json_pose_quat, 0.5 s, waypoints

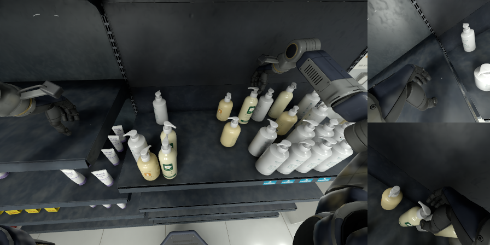R 674 -385 231, 0 0 -100, 100 1 0, 49, tips 15 15 124, 21 79 125, 4 79 125, -12 79 122, -28 81 109. L 428 339 275, 0 -1 -100, -98 -17 0, 48, tips 15 -15 124, 21 -78 125, 4 -78 125, -13 -78 121, -27 -81 109. Base. Camera 114 -4 594, 69 -4 -72, -5 -100 0
{"right": {"position": [0.674, -0.385, 0.231], "rotation": [0.001, 0.705, 0.709, 0.001], "gripper": 0.049, "thumb": [0.015, 0.015, 0.124], "index": [0.021, 0.079, 0.125], "middle": [0.004, 0.079, 0.125], "ring": [-0.012, 0.079, 0.122], "little": [-0.028, 0.081, 0.109]}, "left": {"position": [0.428, 0.339, 0.275], "rotation": [0.002, 0.766, -0.642, 0.001], "gripper": 0.048, "thumb": [0.015, -0.015, 0.124], "index": [0.021, -0.078, 0.125], "middle": [0.004, -0.078, 0.125], "ring": [-0.013, -0.078, 0.121], "little": [-0.027, -0.081, 0.109]}, "base": [0.000, 0.000, 0.000]}

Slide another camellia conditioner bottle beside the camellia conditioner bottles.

{"right": {"position": [0.675, -0.384, 0.199], "rotation": [0.001, 0.705, 0.709, 0.002], "gripper": 0.023, "thumb": [0.015, 0.028, 0.124], "index": [0.021, 0.064, 0.126], "middle": [0.004, 0.063, 0.126], "ring": [-0.012, 0.063, 0.122], "little": [-0.028, 0.066, 0.109]}, "left": {"rotation": [0.003, 0.766, -0.642, 0.002], "thumb": [0.015, -0.016, 0.124], "index": [0.021, -0.079, 0.125], "little": [-0.027, -0.080, 0.109]}}
